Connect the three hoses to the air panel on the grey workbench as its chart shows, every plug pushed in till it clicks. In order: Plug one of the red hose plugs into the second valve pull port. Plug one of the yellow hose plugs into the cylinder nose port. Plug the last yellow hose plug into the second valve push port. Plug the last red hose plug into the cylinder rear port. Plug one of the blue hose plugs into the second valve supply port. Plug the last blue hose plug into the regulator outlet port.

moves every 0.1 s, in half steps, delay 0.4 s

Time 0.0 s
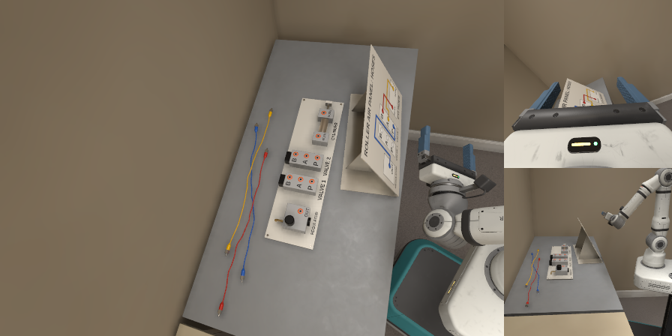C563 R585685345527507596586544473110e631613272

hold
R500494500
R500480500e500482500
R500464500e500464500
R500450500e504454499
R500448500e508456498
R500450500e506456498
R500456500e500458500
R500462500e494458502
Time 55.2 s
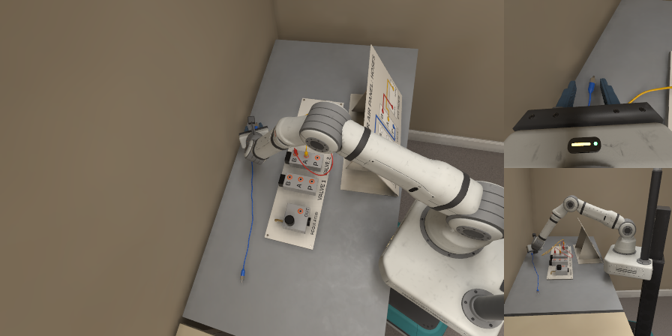C563 R451765418486557581598500517045e512659345

R501514504
R502514501
R500510500
R500504500
hold
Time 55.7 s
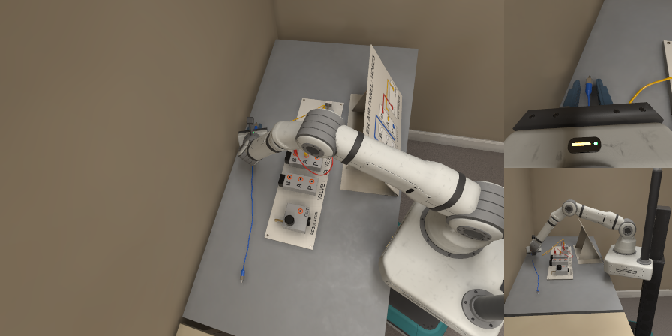C563 R452770421498557582600500503029e510667346

hold
hold
R500500500
R500502500
R500504500
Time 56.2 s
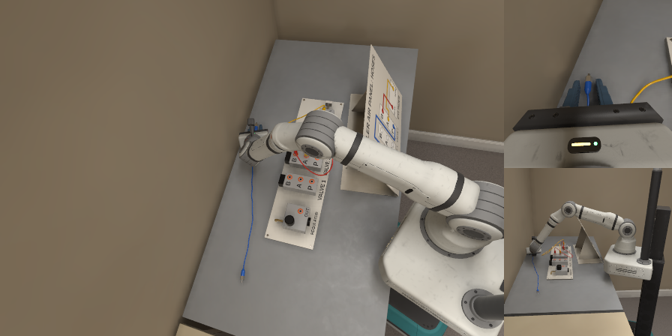C563 R453772421498557582600500503029e509668346

R500500500
hold
hold
hold
hold
hold
R500500500500500500470
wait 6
R502484499
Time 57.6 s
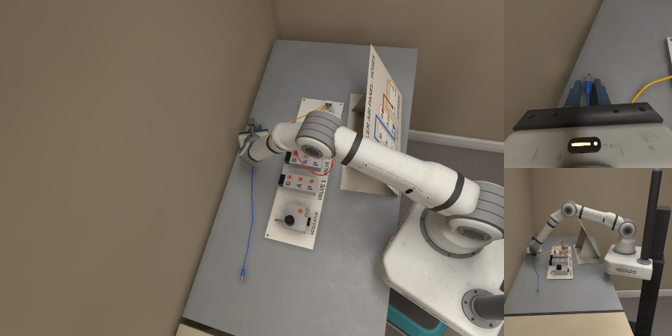C563 R452772421498557582600500503021e509668346

R502460499
R505426494494502502500
R513400488487502504500
R523386481471504509500
R538388472451506512500
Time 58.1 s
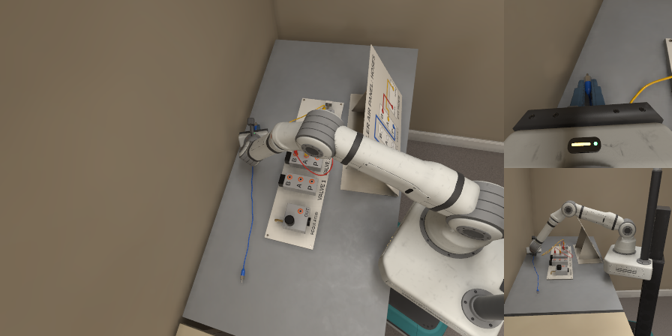C563 R453770421498557582600500503011e510668346

R547398461439506514500
R555408454437506514500
R567420445437508512500
R579432435433508512500
R591446425431508512500
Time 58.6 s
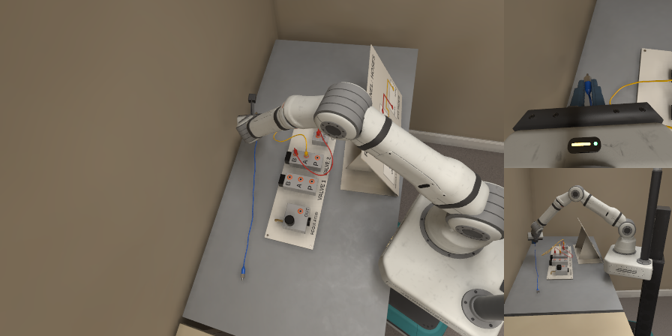C563 R458745416496576565600506499011e521643344

R598464417428508511500
R604484413428510509500
R604506413427510507500
R598532417431508506500
R590556423433508505500
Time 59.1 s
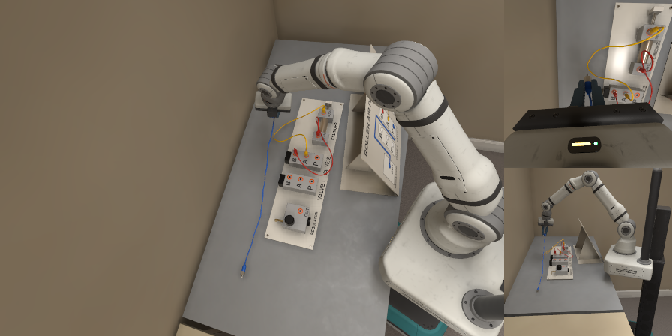C563 R478727401490599513598512486011e543620343

R576574438442506502500
R552584457459504502500
R532582474477502500500
R517568487
R507544494
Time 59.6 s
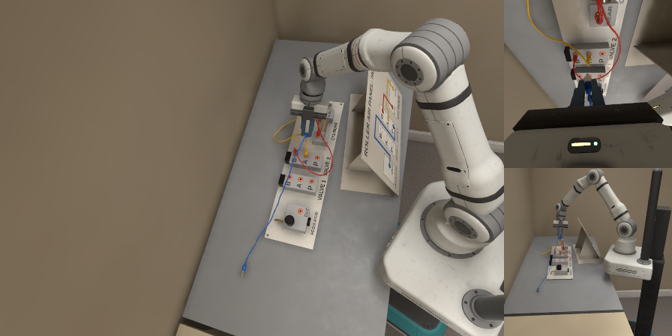C563 R503733381484589456596504473011e556617351

R502520499
R500504500
hold
hold
hold
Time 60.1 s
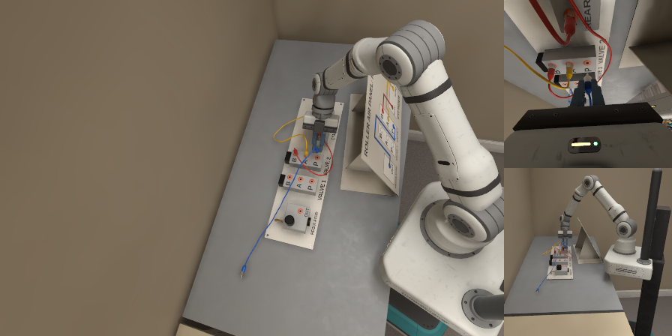C563 R510749376484581444596500471011e553628362

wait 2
R502508499
R502516499
R502522499
R502520499
R500516500
R500514500
R500512500
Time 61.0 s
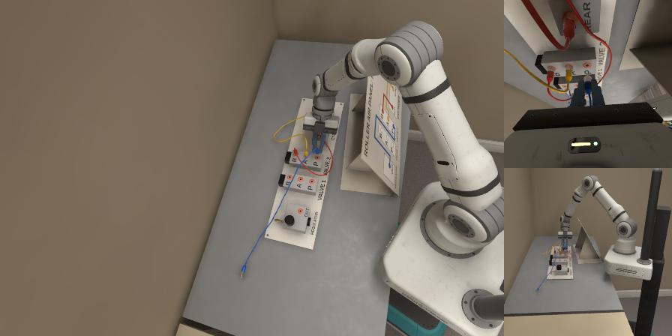C563 R510751376484581444596500471011e552629363

R500510500
R500508500
R501506502
R501506502
hold
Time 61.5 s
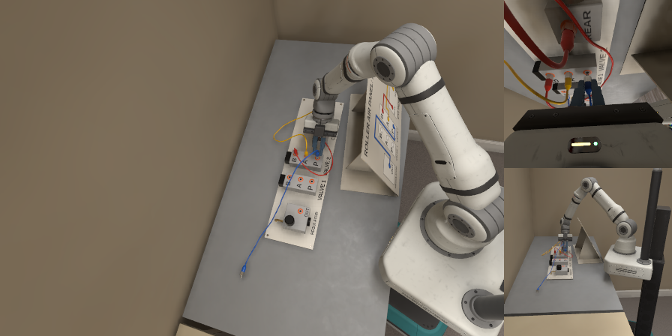C563 R510756376484582444596500471011e551631365

hold
hold
R502508499
R502512499
R502516499
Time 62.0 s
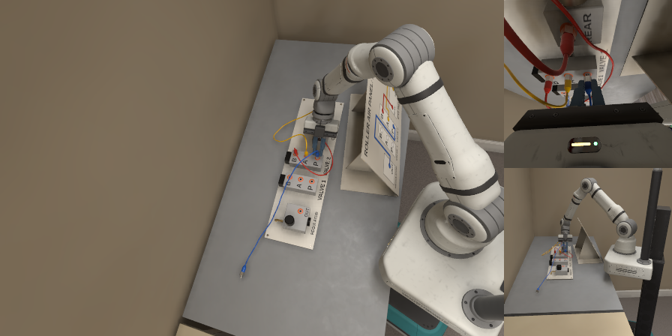C563 R510756376484581444596500471011e551632366

R502518499
R501520498
R501522498
hold
hold
R501508498
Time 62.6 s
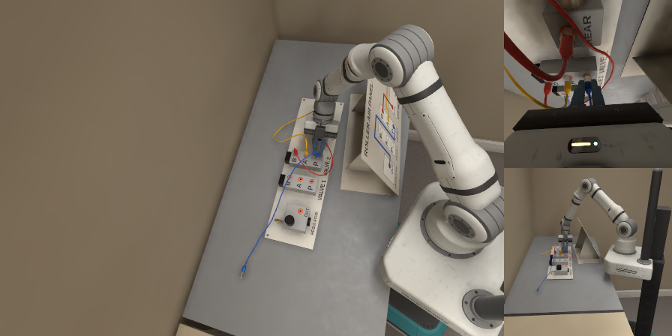C563 R510758376483581444596500471012e551633367

R501502498
R501500498
hold
hold
R502500499500498500512
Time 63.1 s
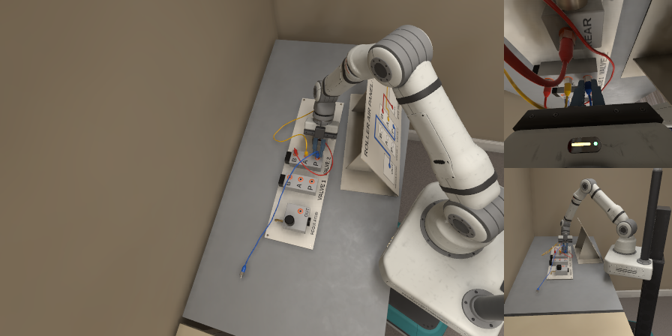C563 R510758376483581444596500471011e550634367

hold
hold
hold
hold
hold
hold
